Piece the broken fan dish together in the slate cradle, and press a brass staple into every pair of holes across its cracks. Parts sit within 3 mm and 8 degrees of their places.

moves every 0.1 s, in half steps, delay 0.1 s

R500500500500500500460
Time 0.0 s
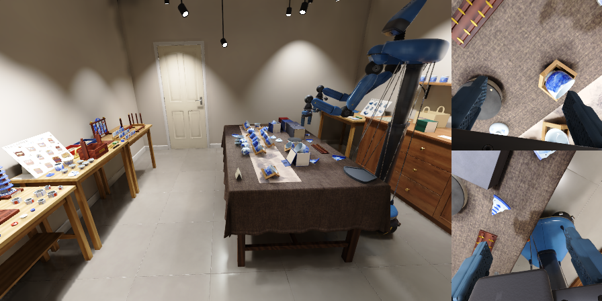C522 R745607776500600500581500559094e816569745 L684622694500600500419500441094e755588668

R500502482500500500460
R498506456500500500460 L500498500500500500460
R500512427 L502500518500496500460
R501516405500500500460 L507504548500490500460
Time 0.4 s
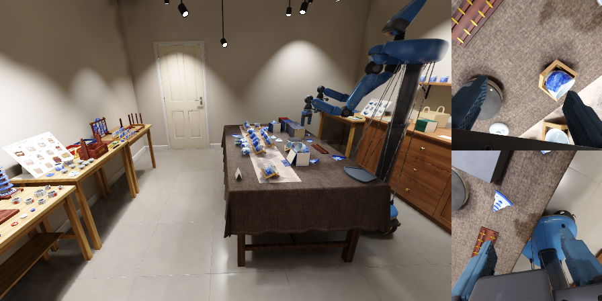C522 R745609770500600500581500558074e817570743 L684622695500600500419500441094e755588668

R506520394500500500460 L513510581500484500500
R514524395500500500469 L521512606500480500460
R529530405 L530514617500476500460
R547536417 L540514618502474500463
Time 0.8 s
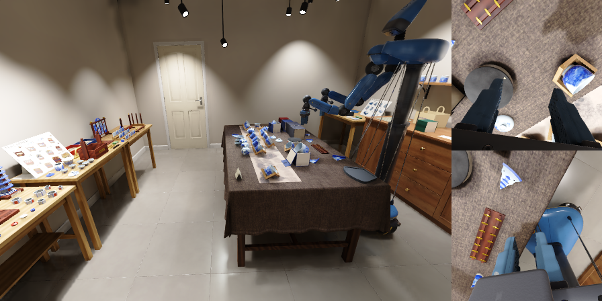C522 R748614745500600501581500559022e823578729 L689625717500600499429500429044e754586677

R567538446 L550514612502474502500
R587538484 L557514607500474502500
R595536517 L567514602500474500500
R593530544 L574514599502474500500
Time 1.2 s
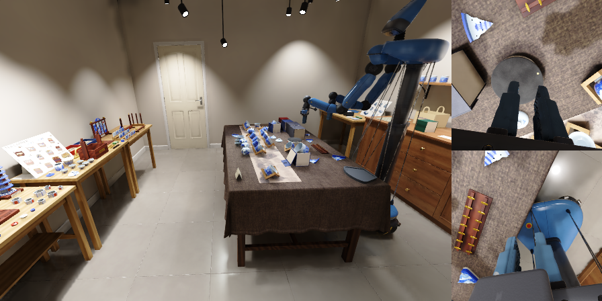C522 R765623739500600501581500559022e841588725 L701628741500600499445499416021e757584686

R585524559 L581516592502474500500
R580522568 L586514585502476500500
R569518563 L580512570502478500500
R556514553 L568510553502482500500
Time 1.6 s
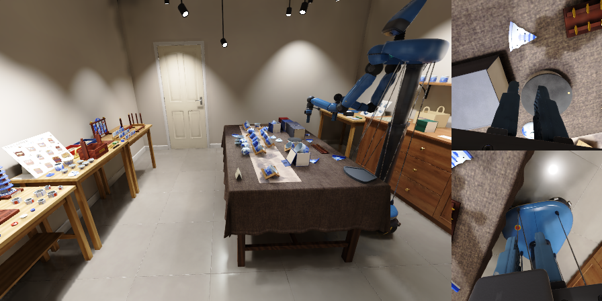C522 R782627751500600500581500559022e853592726 L718631758500600499459499409021e761583692

R535508534 L545506532502490500500
R514502512 L520502511500496498500
hold
hold
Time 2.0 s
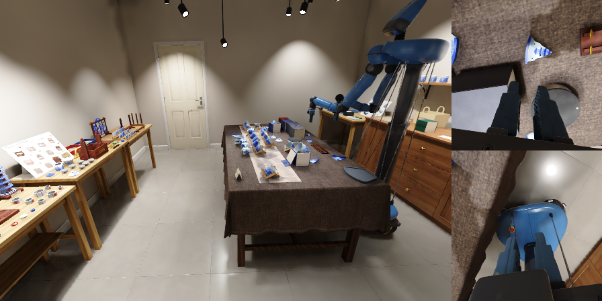C522 R788629757500600500581500559022e858593726 L726632764500600499466499406021e765583695

R498500500
hold
hold
hold
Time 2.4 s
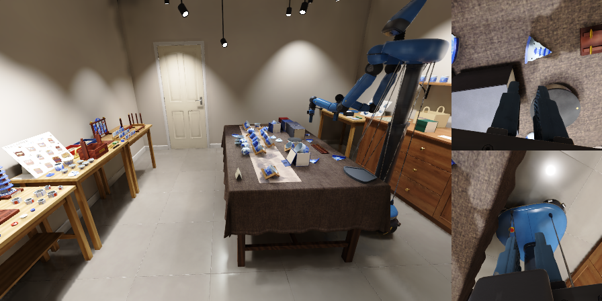C522 R788629757500600500581500559022e858593726 L725633764500600500466500406021e765583695

hold
B502497500
B508490498
B515481496
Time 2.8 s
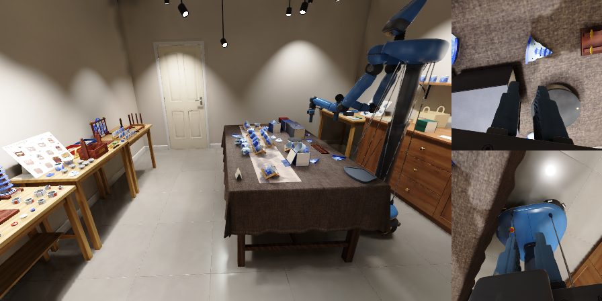C522 R788629759500600501581499558022e859593729 L726632765500600500466500406021e765583697

B522472495
B526465494
B529461493
B529461493
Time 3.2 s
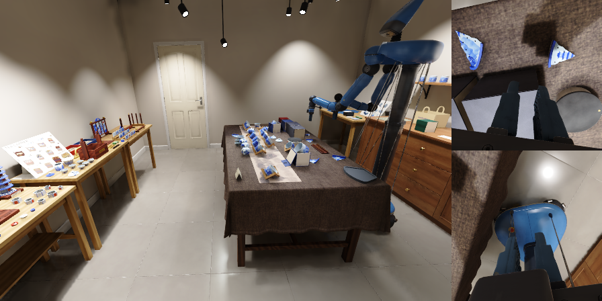C522 R795629778500600500582500557022e865593745 L733633786500600500464500407021e771583716

B528464494
B524469495
B518476496
B511485497
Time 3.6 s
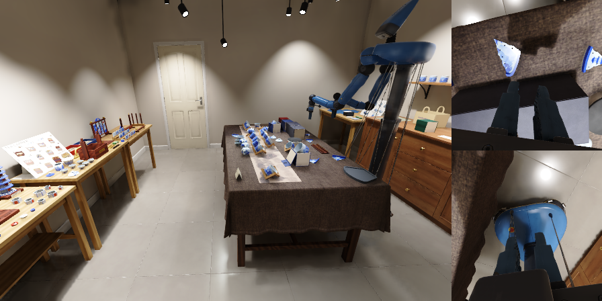C522 R803629797500600500583500556022e872593762 L741633805500600499462499407021e777583734

hold
hold
L497496492502500500500
hold
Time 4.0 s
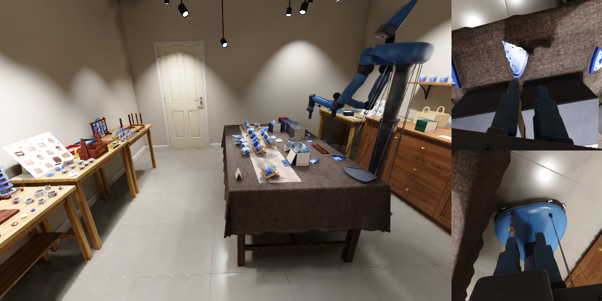C522 R803629797500600500583500555022e872593764 L741632806500600500462500407021e778583736

L500500500
hold
hold
hold
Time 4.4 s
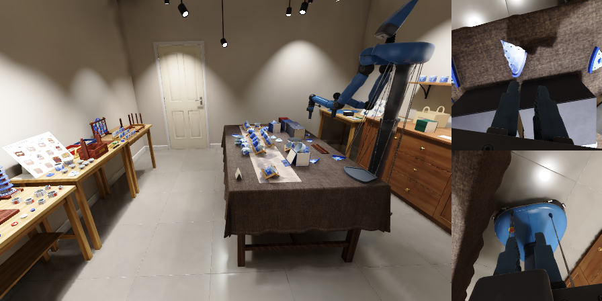C522 R803629798500600500583500555022e872593764 L741633807500600500462500407021e778583736

hold
hold
hold
R500506500e500508500 L500506500e500508500
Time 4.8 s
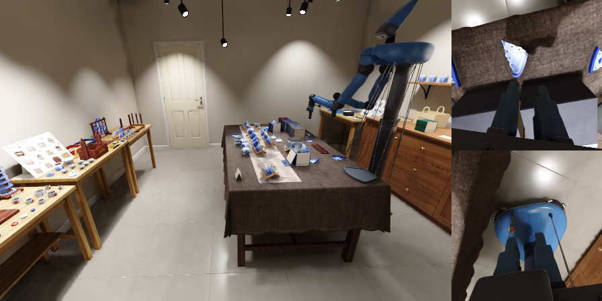C522 R803629797500600500583500555022e872593764 L741632806500600500462500407021e778583736

R500520502e500520500 L500520502e500520500
R500532502e500532500 L500532502e500532500
R500542500e502538500 L500542500e500538500
R500550500e504540497 L500550500e502540498
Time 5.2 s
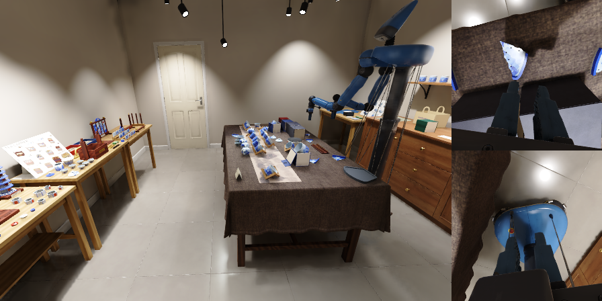C522 R803636798500600500583500555022e872599764 L741639806500600500462500407021e778589736

R500546498e502540500 L500546498e500540500
R500540498e500540500 L500540498e500540500
R500538500e500540500 L502538500e500540500
R500538502e500540500 L502538502e500540500
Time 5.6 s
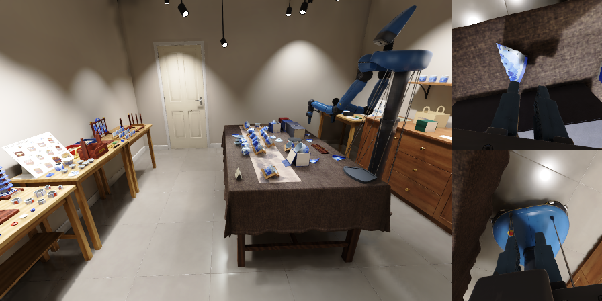C522 R803646797500600500583500555022e873608764 L741649806500600500462500407021e778598736

R500538500e500540500 L500538500e500540500
R500538500e500540500 L500538500e500540500
R500538500e500540500 L500538500e500540500
R500538500e500540500 L500538500e500540500
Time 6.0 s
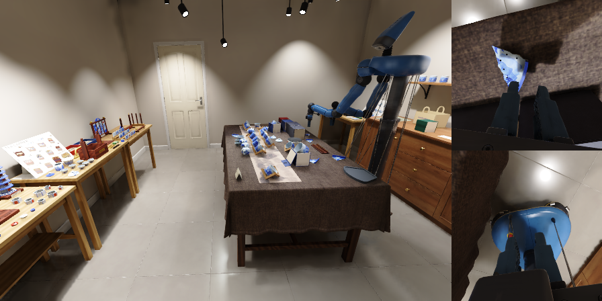C522 R803654798500600500583500555022e873614764 L741657806500600500462500407021e778605736

R500540500e500540500 L500540500e500540500
R500538500e500540500 L500538500e500540500
R502536500e500540500 L500536500e500540500
R500528500e498540500 L500528500e500540500
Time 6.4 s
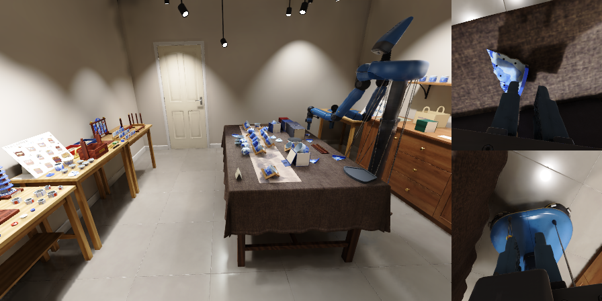C522 R803663798500600500583500555022e873626764 L741667806500600500462500407021e778616736

R500516498e498528500 L500516498e500528500
hold
hold
L502500500
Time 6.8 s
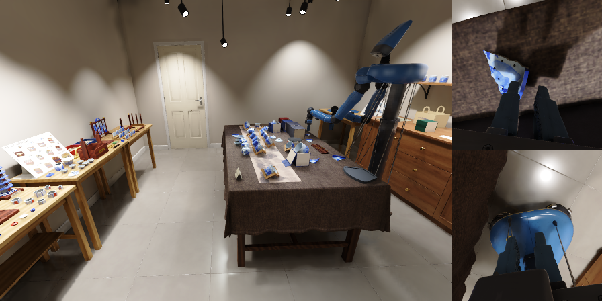C522 R803665797500600500583500555022e872629764 L741669806500600500462500407021e778619736

hold
hold
L502530502
L504558501
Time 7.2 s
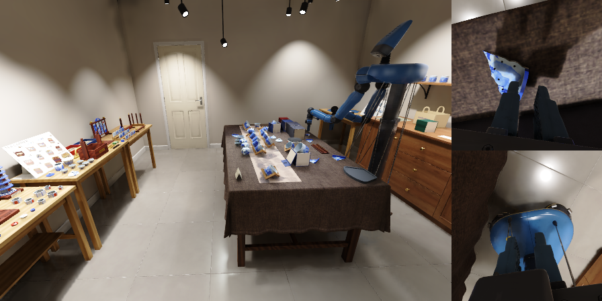C522 R803665797500600500583500555022e872629764 L741671807500600500462500407021e778619736

L504558499
L502544500
L500532502
L500522500
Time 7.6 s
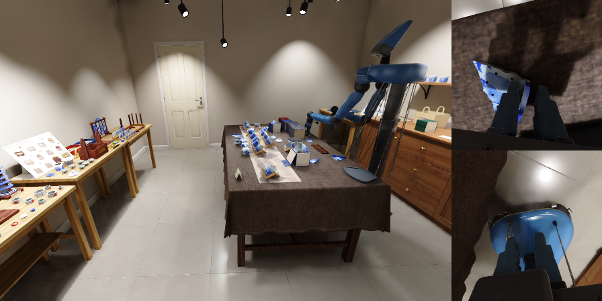C522 R803665797500600500583500555022e872629764 L742681806500600500462500407021e778619735

L500510500
hold
hold
L502500500500500500478
hold
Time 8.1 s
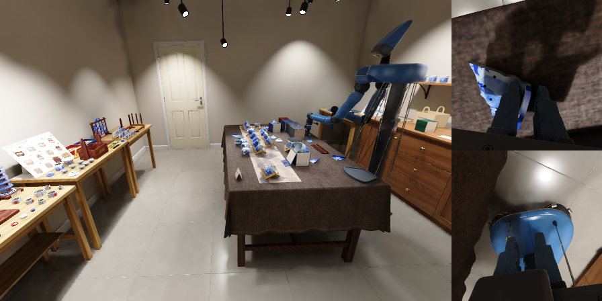C522 R803665797500600500583500555022e872629764 L742683807500600500462500407021e778619736

hold
hold
hold
hold
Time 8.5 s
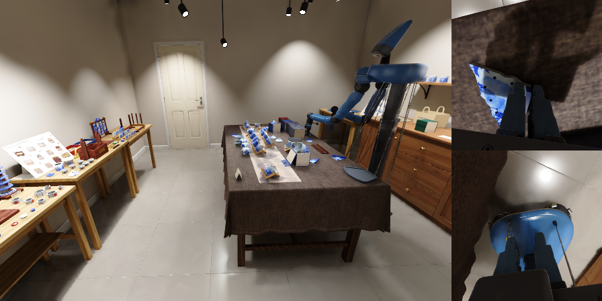C522 R803665797500600500583500555022e872629764 L742683807500600500462500407006e778619736

hold
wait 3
L500486500
L500472500
L500460500
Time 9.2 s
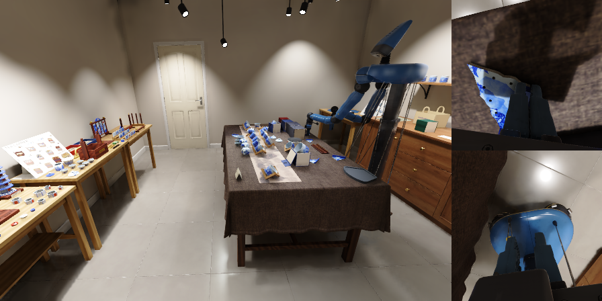C522 R803665797500600500583500555022e872629764 L742681807500600500462500407006e778619735

L500454498
L500456500
L501466496500504500500
L506480471500518500500
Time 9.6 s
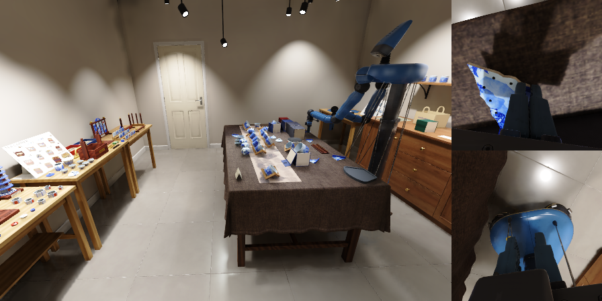C522 R803665797500600500583500555022e872629764 L742672807500600500462500408006e778620735

L510494440500534500500
L510500412500552500500
L507500392500566500500
L502500385500572500500
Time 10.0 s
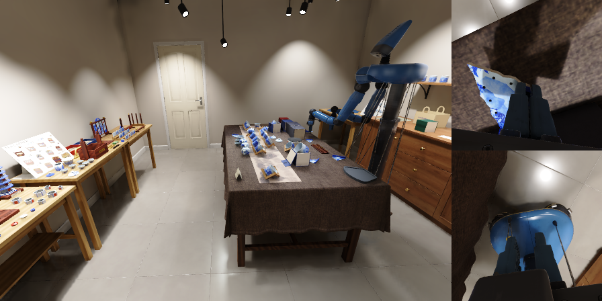C522 R803665798500600500583500555022e872629764 L744671795500600500440500420006e782624725

L494500384498576500500
L482500385498580500500
L471500389498582500500
L459500397498582500500
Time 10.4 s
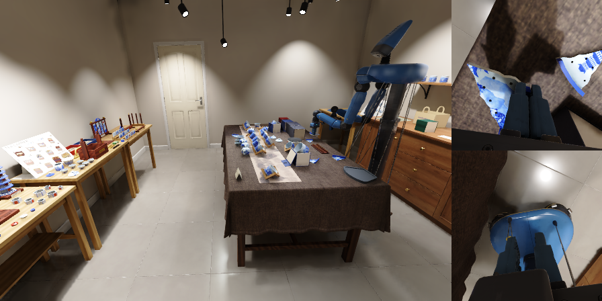C522 R803665797500600500583500555022e872629764 L742671769500600501406500466006e790630708

L450498402500580502500
L437494406500580502500
L427492411498582502500
L416486419498582500500
